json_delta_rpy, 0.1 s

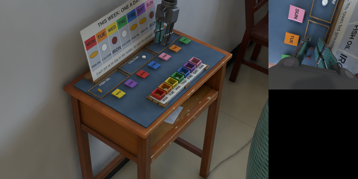R 798 -238 833, -2 26 -97, 100 5 -1, 23. Camera -178 977 1929, 51 -55 -66, -74 -68 -1

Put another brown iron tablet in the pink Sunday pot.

{}
